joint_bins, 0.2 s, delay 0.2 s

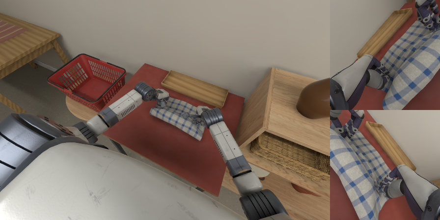R joints 28 -1 -49 72 5 -58 26, 557 81 34, -1 0 -100, 91 42 0, 0, tips 16 43 122, 21 50 126, 5 52 124, -13 47 122, -28 48 110. L joints 10 32 -16 89 34 -53 0, 550 301 35, 0 0 -100, -97 23 0, 0, tips 19 -40 122, 21 -52 126, 4 -42 123, -13 -47 122, -27 -87 110. Torso joints 829. Base. Head 30 56. Camera 113 36 729, 49 28 -83, 50 -87 0

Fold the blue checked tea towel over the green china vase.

128 128 128 127 128 129 128 0 128 128 128 128 128 128 128 128 128 128 128 128 128 128 128 129 128 128 127 128 128 128 0 128 128 128 128 128 128 128 128 128 128 128 128 128 128 128 128 128 128 128 128 128
